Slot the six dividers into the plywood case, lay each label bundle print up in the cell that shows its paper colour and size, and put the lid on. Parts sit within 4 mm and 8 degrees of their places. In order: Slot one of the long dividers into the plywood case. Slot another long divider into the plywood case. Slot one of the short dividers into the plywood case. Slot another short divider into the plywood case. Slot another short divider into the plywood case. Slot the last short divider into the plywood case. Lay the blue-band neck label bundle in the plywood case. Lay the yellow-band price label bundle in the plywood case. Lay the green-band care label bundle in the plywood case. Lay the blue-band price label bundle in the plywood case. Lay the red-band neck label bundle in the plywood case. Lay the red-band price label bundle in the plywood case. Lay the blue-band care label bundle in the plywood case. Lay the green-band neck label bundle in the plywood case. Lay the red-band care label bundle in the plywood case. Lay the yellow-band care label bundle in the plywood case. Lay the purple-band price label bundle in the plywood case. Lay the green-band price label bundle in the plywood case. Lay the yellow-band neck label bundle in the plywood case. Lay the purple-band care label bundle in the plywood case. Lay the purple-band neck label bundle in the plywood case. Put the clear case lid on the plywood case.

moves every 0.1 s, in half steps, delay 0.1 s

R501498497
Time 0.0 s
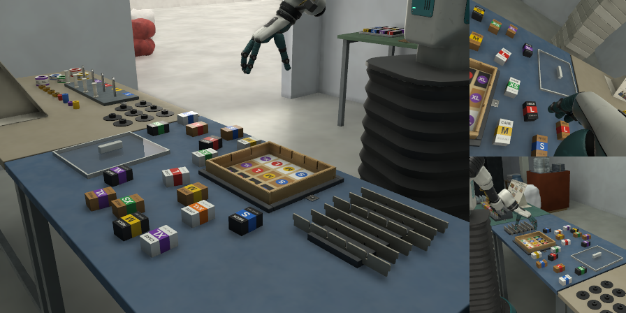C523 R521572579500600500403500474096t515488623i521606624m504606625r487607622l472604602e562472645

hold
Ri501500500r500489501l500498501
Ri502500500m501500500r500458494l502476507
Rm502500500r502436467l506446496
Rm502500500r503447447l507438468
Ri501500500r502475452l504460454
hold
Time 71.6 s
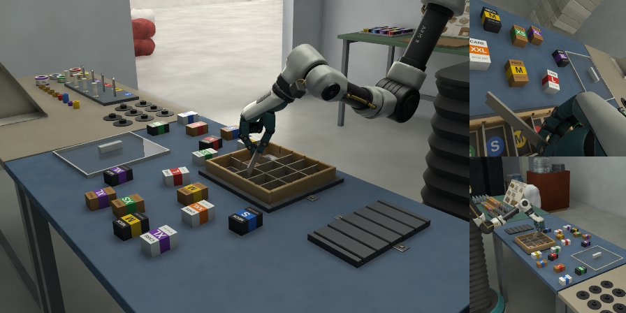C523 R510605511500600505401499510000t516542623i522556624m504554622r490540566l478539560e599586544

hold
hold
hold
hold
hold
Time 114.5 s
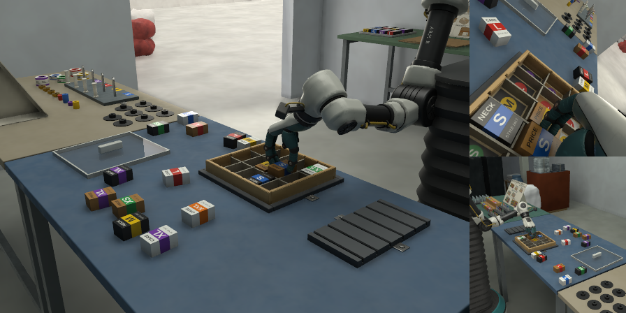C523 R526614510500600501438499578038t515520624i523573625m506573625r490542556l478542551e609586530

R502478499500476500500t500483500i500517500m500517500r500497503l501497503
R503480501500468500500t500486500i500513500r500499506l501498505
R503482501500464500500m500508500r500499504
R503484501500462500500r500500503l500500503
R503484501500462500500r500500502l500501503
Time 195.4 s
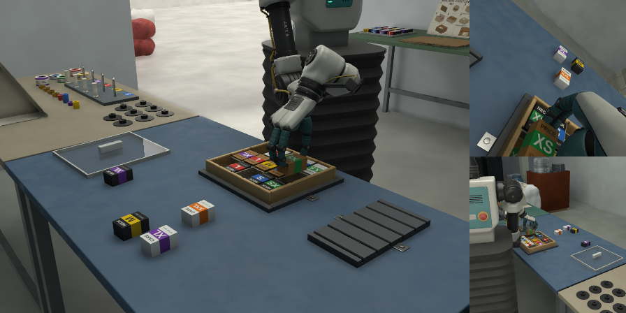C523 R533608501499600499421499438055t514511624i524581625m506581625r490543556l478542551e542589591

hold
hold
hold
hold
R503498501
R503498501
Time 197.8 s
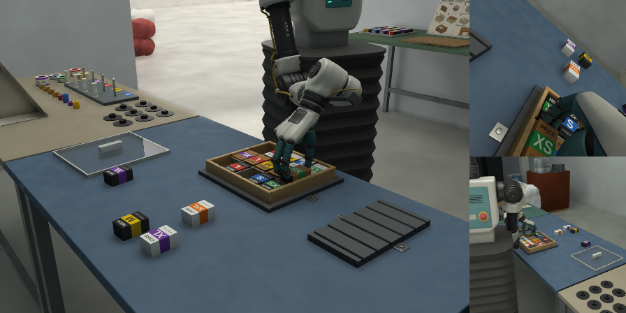C523 R533614501500600500421500438061t514508624i524584625m507584625r490543556l478542551e541589592

R442450483500498500500t501497500m500504500r500499504l500499504
R418468476i500501500r500498506l500499503
R403484471500498500500r500498505l500499506
R399492470500498500500r500500503
R399496472500496500500r500500502
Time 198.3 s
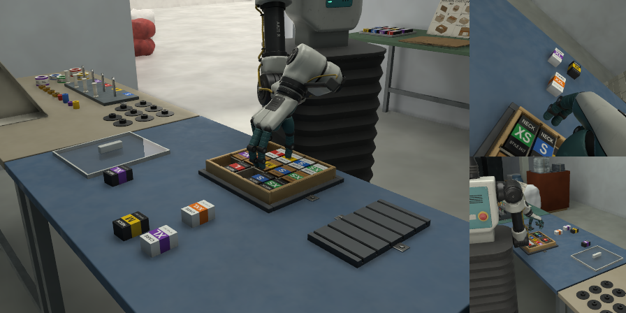C523 R515606495500600500422500437071t515504624i524590625m507590625r490541563l478539557e520588584

R401496471r500500502
R401496471498498501500l501500501
R403496471498498501500
R413494473
R428496480
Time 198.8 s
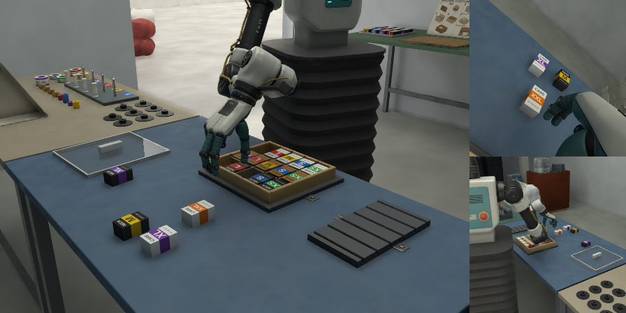C523 R490606488500600500424500435071t515504624i524590625m507590625r490541566l479539560e495579581

R457496489
hold
hold
hold
hold
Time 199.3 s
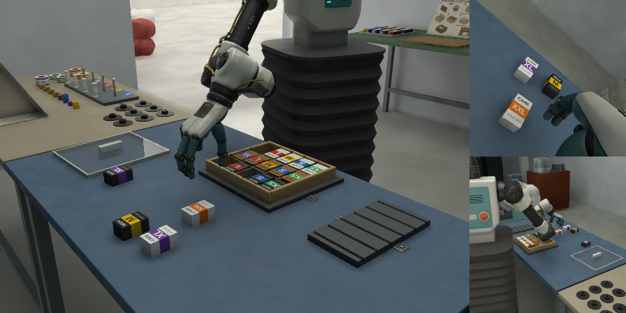C523 R483605486500600500424500435071t515504624i524590625m507590625r490541566l479539560e490577580

B503499500
B512498500
B523497500
B532496500
R506502489503498501500 B534496500
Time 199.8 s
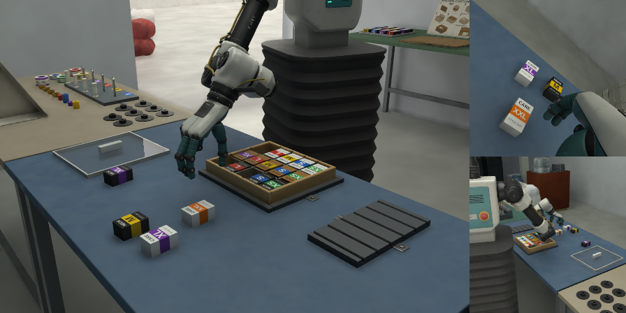C523 R483605482500600499424500435071t515504624i524590625m507590625r490541566l479539560e491577575

B530496500
B520498500
hold
hold
hold
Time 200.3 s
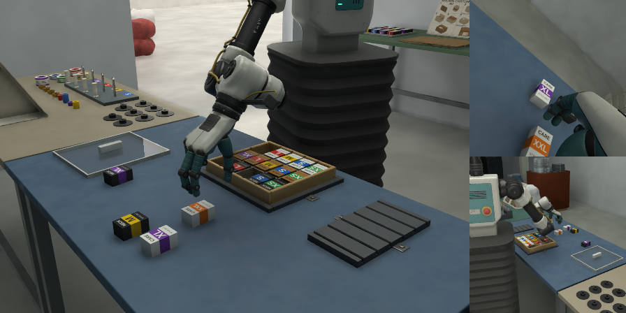C523 R486606468500600501424500434071t515504624i524590625m507590625r490541566l479539560e493577564

hold
hold
hold
hold
hold
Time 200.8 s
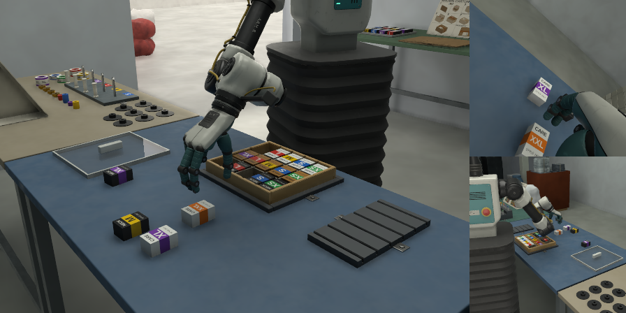C523 R486606469500600501425500434071t515504624i524590625m507590625r490541566l479539560e494577563

hold
R467500493
R430504480500498500500
R401508471
R394508468498498501500
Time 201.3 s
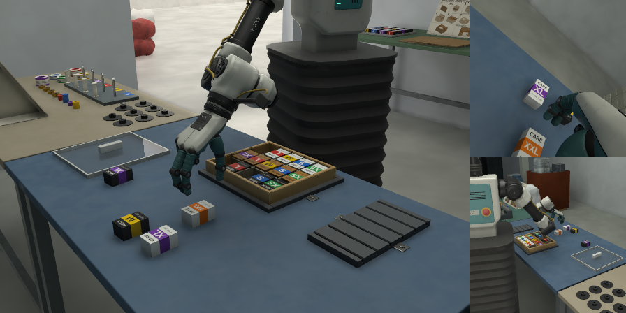C523 R477607466500600501425501434071t515504624i524589625m507590625r490541566l479539560e487572562

R389508467498498501500
R389508467498496501500
R401506469
R418504476498498501500
R452502486
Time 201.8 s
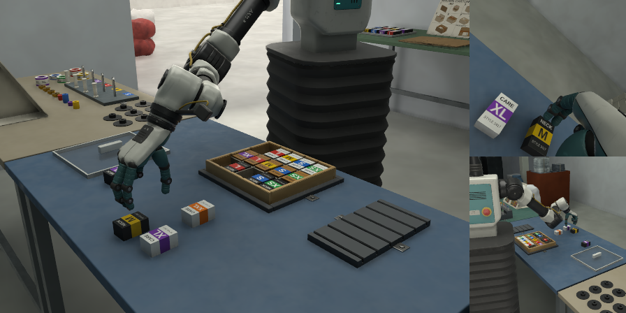C523 R451610458500600501427501432071t515504624i524589625m507590625r490541566l479539560e482563554

R481498496
hold
hold
hold
R503520501
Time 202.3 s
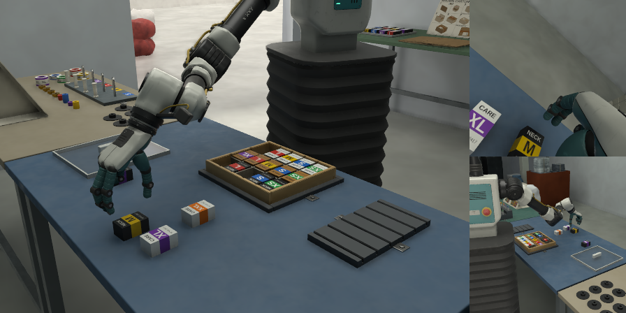C523 R446610457500600500427500432071t515504624i524589625m507590625r490541566l479539560e482562553

R502542499
R502550499
R502540499
R503522503
R503506503
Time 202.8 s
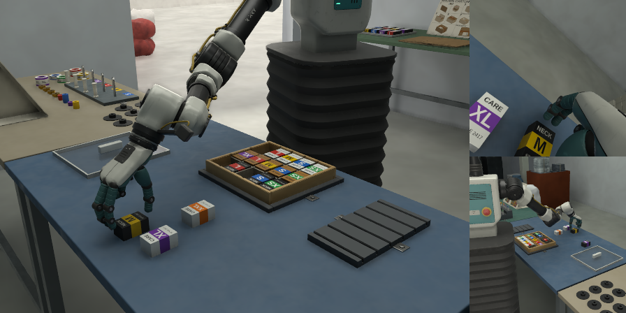C523 R446620456500600500427500432071t515504624i524589625m507590625r490541566l479539560e487565551

hold
hold
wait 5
Rt500505500i500495500m500495500
hold
Rt500505500i500495500m500495500
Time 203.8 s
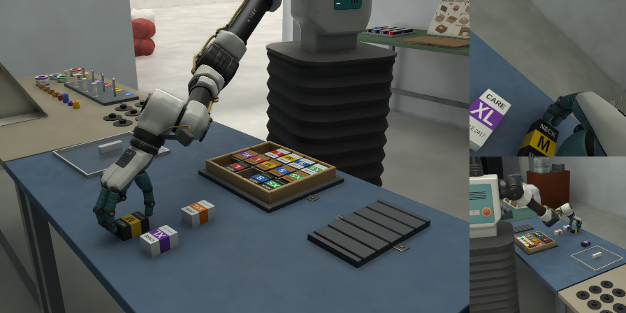C523 R446620456500600500427500432064t515507624i524586625m507586625r490541566l479539560e487565551

Rt500505500i500495500m500495500
Rt500505500i500495500m500495500
Ri500495500m500495500
Rt500502500i500499500m500499500
Rt500508500i500497500m500497499r500500499l500501498
Rt500514499i499495500m500495499r500500497l501500497
Rt501516499i499494500m500494499
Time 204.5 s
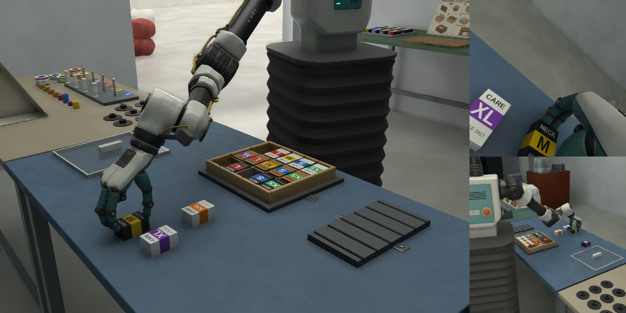C523 R446620456500600500427500432057t515510625i524582626m507582625r490541565l479539559e487565551

R501476504t501516498i499492499m499492498r500500497l501500497
R504440505r500500497
R517420517l500500497
R544428541500502500500r500500497l500500498
R569452564
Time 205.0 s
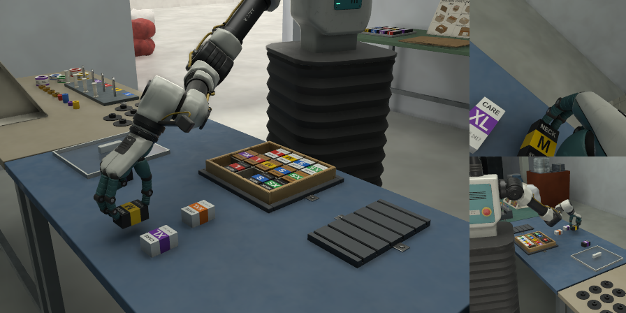C523 R448610458500600500427500432055t515511624i523581625m506581625r490541561l479539555e479563558

R585474577500504500500m500493499r500501497l500501498
R591490581
R594498584501504497500
R593500582r499501498l500501499
R595500581502504499500
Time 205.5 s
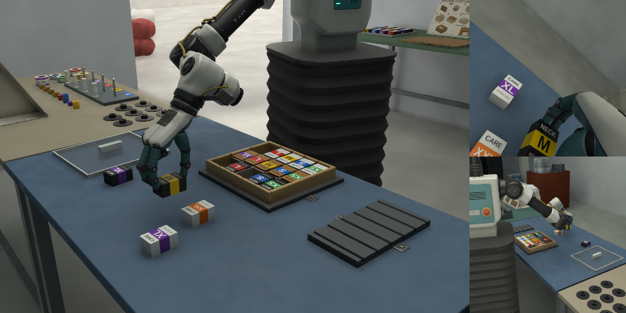C523 R469605476499600499425499434055t515511624i523581625m506581625r490541558l479540552e470562575

R595500581502504499500
R595498581502504499500r500501499l500501499
R593500582
R595502581502504499500
R591504577
